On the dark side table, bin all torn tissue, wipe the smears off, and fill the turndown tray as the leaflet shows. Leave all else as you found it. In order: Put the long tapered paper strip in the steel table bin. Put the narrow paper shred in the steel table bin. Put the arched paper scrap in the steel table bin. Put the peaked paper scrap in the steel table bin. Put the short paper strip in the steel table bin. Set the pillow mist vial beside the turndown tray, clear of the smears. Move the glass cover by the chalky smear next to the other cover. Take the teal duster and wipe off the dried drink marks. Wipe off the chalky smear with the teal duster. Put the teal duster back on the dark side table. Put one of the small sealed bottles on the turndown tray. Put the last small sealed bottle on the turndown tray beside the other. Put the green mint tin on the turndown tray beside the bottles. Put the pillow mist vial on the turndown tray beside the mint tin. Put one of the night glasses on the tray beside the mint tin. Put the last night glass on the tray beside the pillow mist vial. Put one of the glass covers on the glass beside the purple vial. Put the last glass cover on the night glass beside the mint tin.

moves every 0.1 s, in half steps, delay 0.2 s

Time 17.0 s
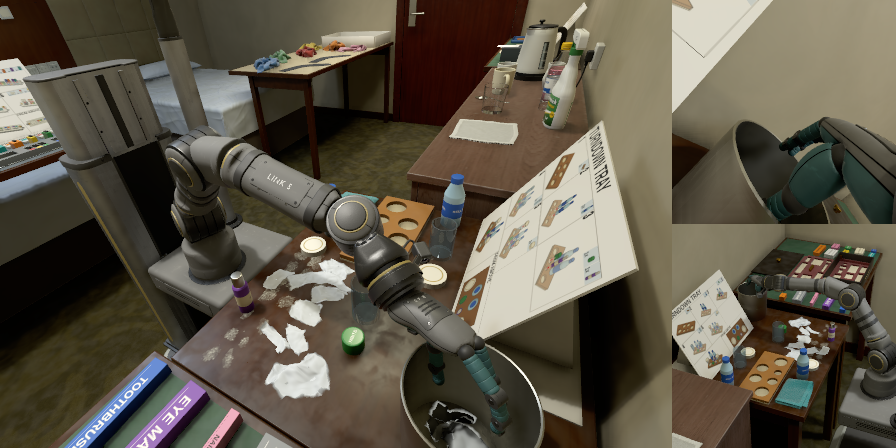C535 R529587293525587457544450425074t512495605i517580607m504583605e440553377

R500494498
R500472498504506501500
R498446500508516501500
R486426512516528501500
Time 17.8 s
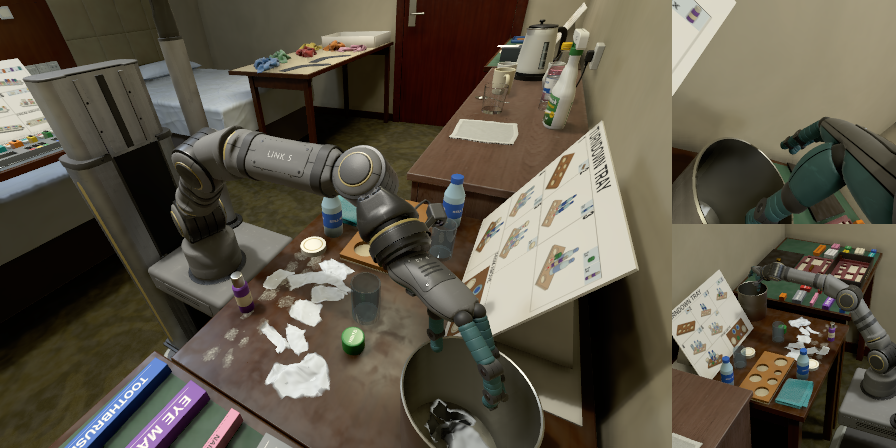C535 R524574297516592464526461412074t512495605i517580607m504583605e443554379

R402568582524544502500
R398582583524542502500
R398584585526542504500
R398586585526542504500
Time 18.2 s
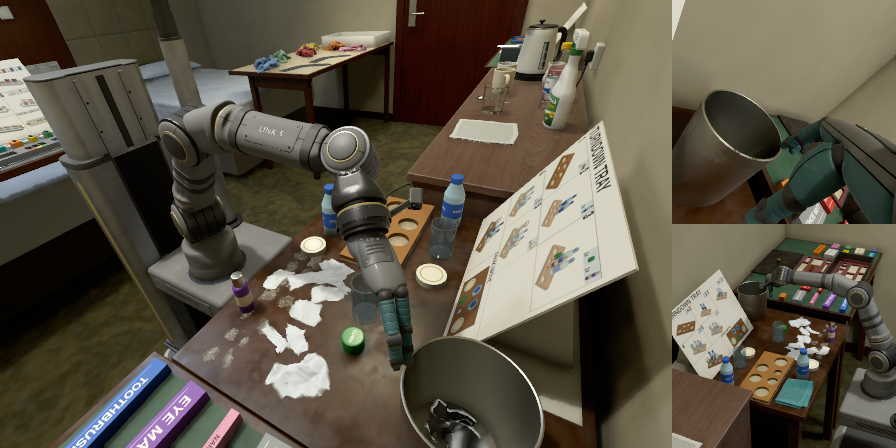C535 R508584312508596475501475403074t512495605i517580607m504583605e434544390

R398584585526542504500
R398586585524542502500
R398584583524542502500
R410580573522536503500
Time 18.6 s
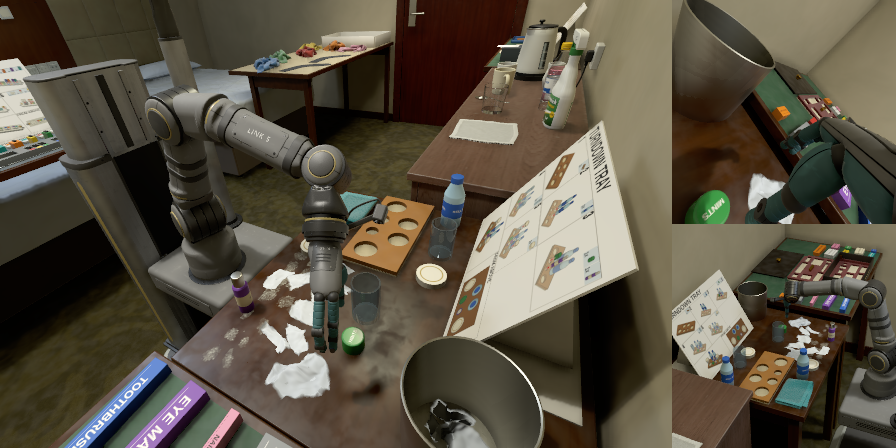C535 R489599328502599488476489404074t512495605i517581607m504583605e426540399

R428572558518530503500
R456566536512518502500
R477556517
R493538503
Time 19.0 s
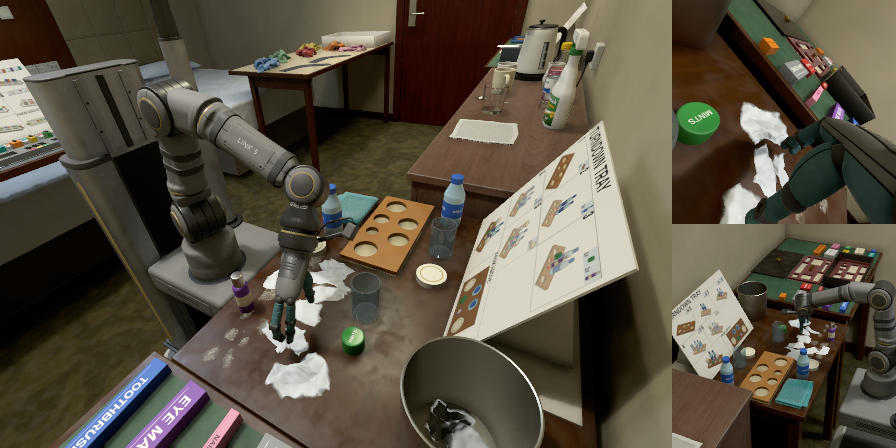C535 R476613340501600498458499409074t512495605i517581607m504583605e422538404

hold
hold
Ri501504498
Ri501504498
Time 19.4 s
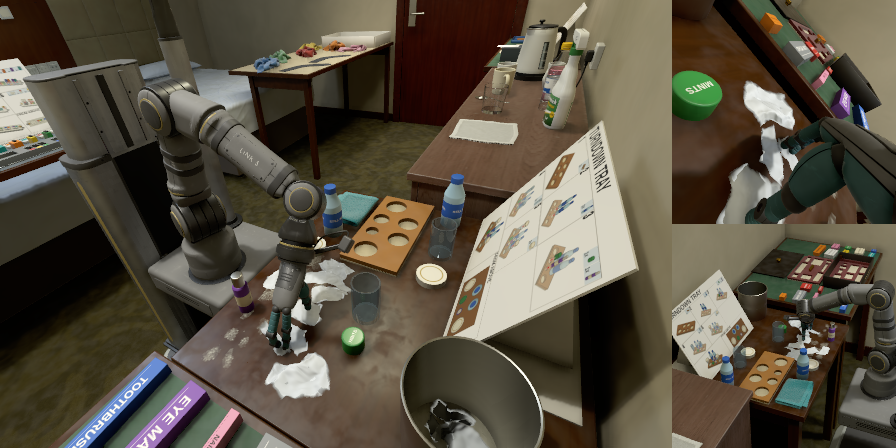C535 R475617340500600499457499410074t512495605i517581607m504583605e422538403

Rt500502500i501505498m500497500
Rt500508500i501499498m500491500
Rt500510500i500495499m500495500
Rt500503500i500493499m500495500
Rt500503499i500498499m500495500
Rt500503500i500497500
